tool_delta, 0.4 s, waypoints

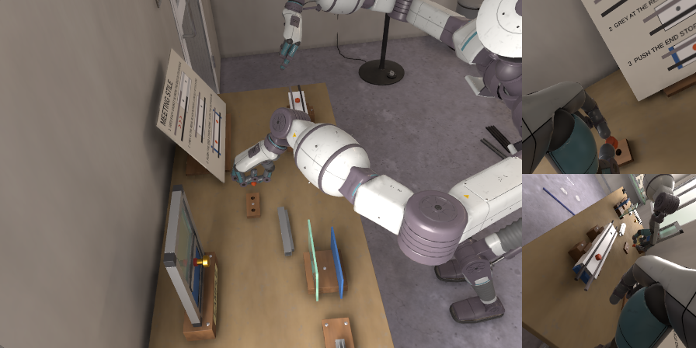R -4 881 1454, -44 90 -2, 2 -1 -100, 47, tips 22 12 153, 22 104 155, 9 55 93. L -112 955 893, 0 100 0, 99 0 16, 0, tips 24 -44 133, 27 -75 136, 9 -55 82. Base. Camera 1024, -7 71 70, 100 10 0

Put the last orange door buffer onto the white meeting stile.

R500500500500500500501t500500501i500500500m500500501 L557568452500500500499t501490495i501510495m500499498 B500500500
